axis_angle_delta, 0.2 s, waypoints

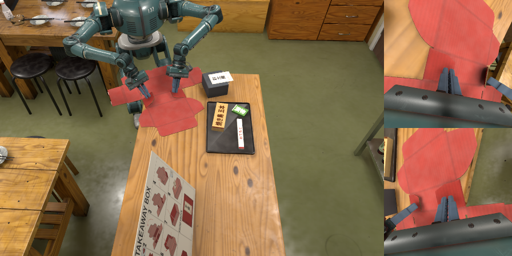R 595 -81 891, 38 37 -85, 7 -93 -37, 4. L 583 67 875, 44 -31 -84, 7 -92 38, 3. Base. Camera 1709 -183 1940, -61 19 -77, 30 96 0

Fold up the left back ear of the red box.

right position: -0.2 2.1 -1.8; rotation: 0.47 0.65 0.60 0.1; gripper: 0.7
left position: 0.0 0.0 -0.6; rotation: 0.21 0.95 -0.24 0.5; gripper: 0.7
base: 0.0 0.0 0.0
